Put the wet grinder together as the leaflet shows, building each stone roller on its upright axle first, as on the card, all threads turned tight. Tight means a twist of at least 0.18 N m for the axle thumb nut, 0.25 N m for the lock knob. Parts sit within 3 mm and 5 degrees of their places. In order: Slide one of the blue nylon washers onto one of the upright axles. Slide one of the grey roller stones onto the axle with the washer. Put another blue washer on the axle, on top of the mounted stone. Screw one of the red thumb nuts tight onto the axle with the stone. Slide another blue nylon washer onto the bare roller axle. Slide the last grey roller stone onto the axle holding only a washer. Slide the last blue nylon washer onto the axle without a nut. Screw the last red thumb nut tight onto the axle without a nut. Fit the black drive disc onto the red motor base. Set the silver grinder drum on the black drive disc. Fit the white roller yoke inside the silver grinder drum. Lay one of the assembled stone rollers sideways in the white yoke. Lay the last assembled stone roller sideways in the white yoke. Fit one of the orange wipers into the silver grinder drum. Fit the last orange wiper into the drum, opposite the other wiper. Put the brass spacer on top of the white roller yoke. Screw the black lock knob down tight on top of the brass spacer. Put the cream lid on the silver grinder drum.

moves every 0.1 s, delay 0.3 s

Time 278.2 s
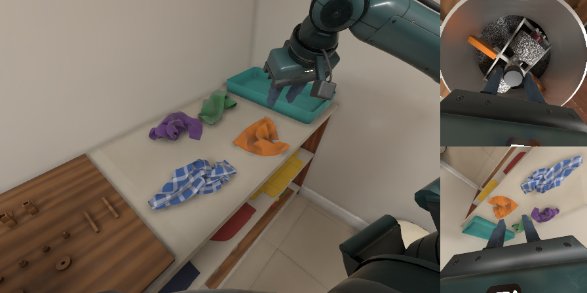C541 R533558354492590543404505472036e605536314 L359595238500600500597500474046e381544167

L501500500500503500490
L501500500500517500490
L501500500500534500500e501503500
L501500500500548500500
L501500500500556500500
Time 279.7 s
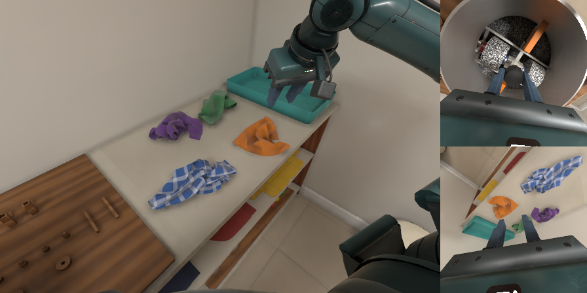C541 R533558354492590543404505472036e605536314 L359595238501600500450501413038e382544166

L501500500500561500500
L501500500500561500500
L501500500500560500500e501503500
L501500500500560500500
L501500500500561500500
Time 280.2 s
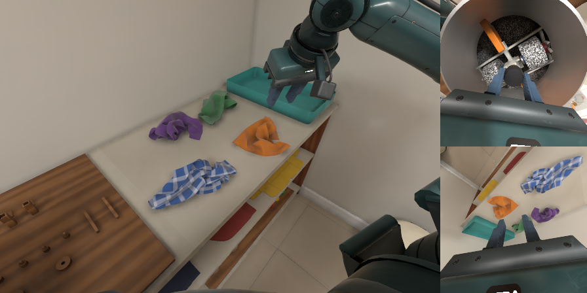C541 R533558354492590543404505472036e605536314 L359595238501600500400501505038e382544167

L501500500500561500500
L501500500500560500500
L501500500500560500500
L501500500500560500500e502503499
L501500500500561500500
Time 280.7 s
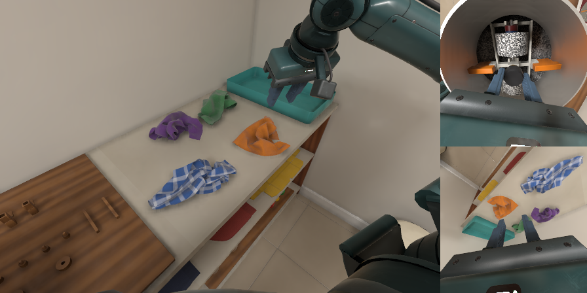C541 R533558354492590543404505472036e605536314 L358595238501600500458501591038e382544167

L501500500500561500500
L501500500500557500500
L501500500500543500500
L501500500500526500500
L501500500500512500500
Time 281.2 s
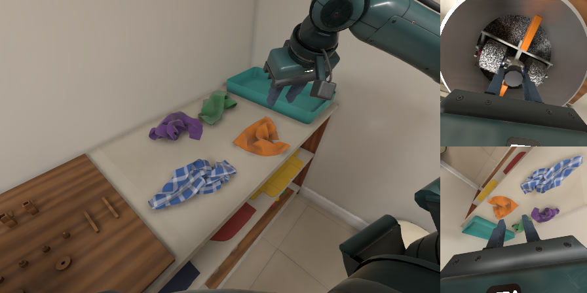C541 R533558354492590543404505472036e605536314 L358595238500600500561500579038e382544167

hold
hold
L501500500500500500510
L501500500500500500508
hold
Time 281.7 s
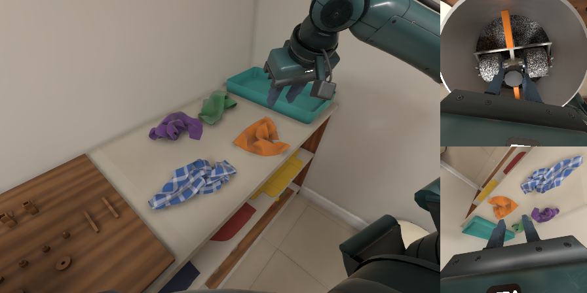C541 R533558354492590543404505472036e605536314 L358595238500600500589500545038e382544167

hold
L499500500500497500500
L500500500500483500500
L500500500500466500500
L500500500500452500500e501503500
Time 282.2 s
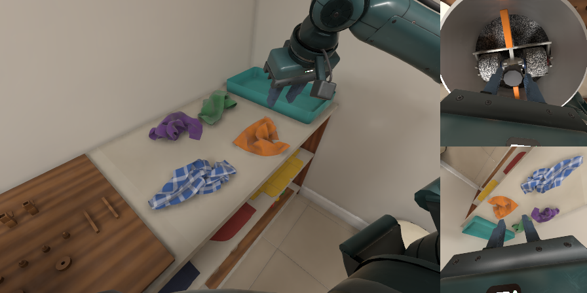C541 R533558354492590543404505472036e605536314 L359595238500600500589500545046e381544167

L500500500501444500500
L500500500501441500500
L500500500500440500500
L500500500500440500500
L500500500500440500500
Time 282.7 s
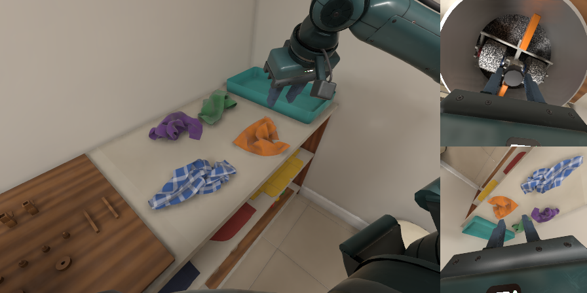C541 R533558354492590543404505472036e605536314 L359595238500600500545500590046e382544167

L500500500500440499500e501504501
L500500500500439499500
L500500500500440500500
L500500500500440500500
L500500500500440500500
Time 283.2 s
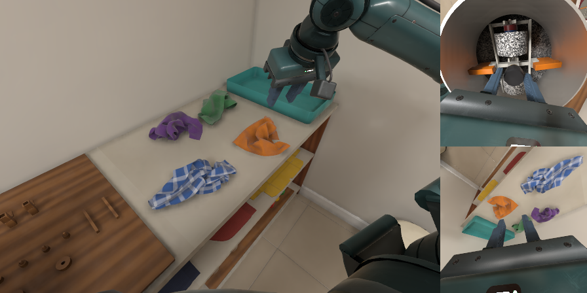C541 R533558354492590543404505472036e605536314 L359595238500600500442500581046e382544167

L500500500500440500500
L500500500500440500500
L500500500500440500500e501502500
L500500500500439500500
L500500500500439500500
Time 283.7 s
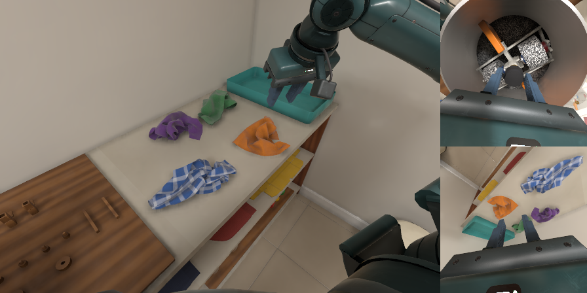C541 R533558354492590543404505472036e605536314 L359595238500600500401500486046e382544166

L500500500501440499500
L500500501501440500500
L500500500500440500500e501502500
L500500500500440500500
L500500500500440500500
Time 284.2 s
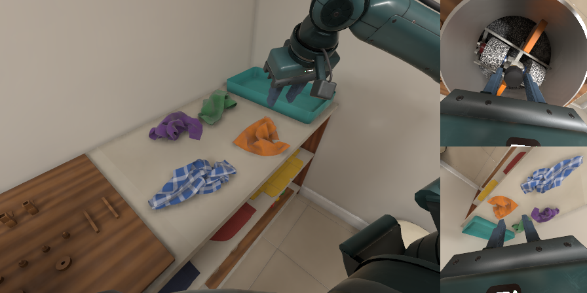C541 R533558354492590543404505472036e605536314 L359595238500600500467500406046e382544166

L500500500500440500500
L500500500500440500500
L500500500501442500500e501503501
L500500500501457500500
L500500500500474500460
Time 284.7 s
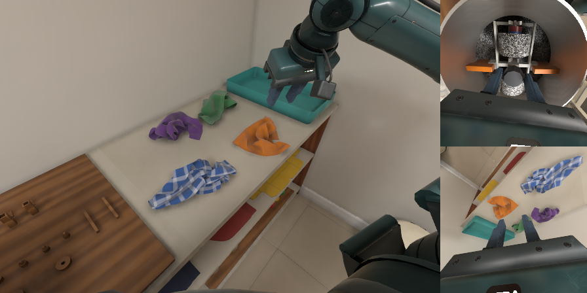C541 R533558354492590543404505472036e605536314 L359595238500600500568500427046e382544167

L500500500500489500460
L500500500500497500460
L501500500500500500490
L501500500500503500490
L501500500500517500490
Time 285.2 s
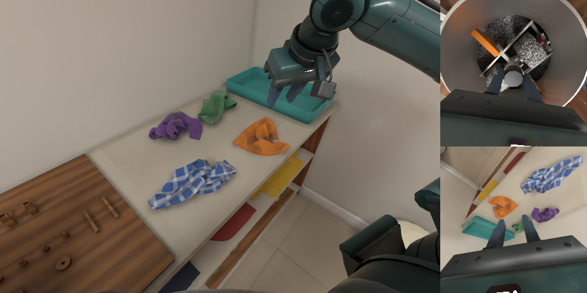C541 R533558354492590543404505472036e605536314 L359595238500600500599500484038e382544167

L501500500500533500500
L501500500500547500500
L501500500500556500500
L501500500500560500500
L501500500500561500500e501503501
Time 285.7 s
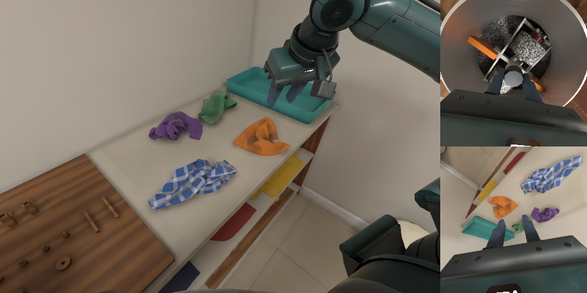C541 R533558354492590543404505472036e605536314 L359595238500600500593500462038e382544166

L501500500500561500500
L501500500500561500500
L501500500500561500500
L501500500500561501500
L501500500500561501500
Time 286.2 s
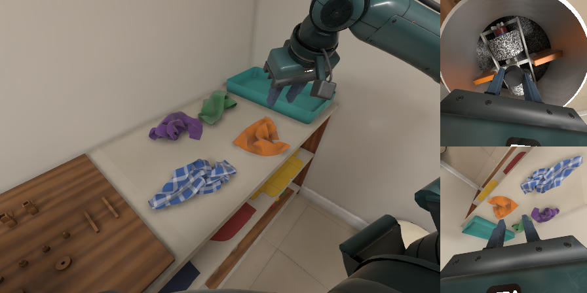C541 R533558354492590543404505472036e605536314 L359595238500600501514501401038e382544166

L501500500500561501500e501503501
L501500500499560500500
L501500500500560501500
L501500500500560501500
L501500500500561501500
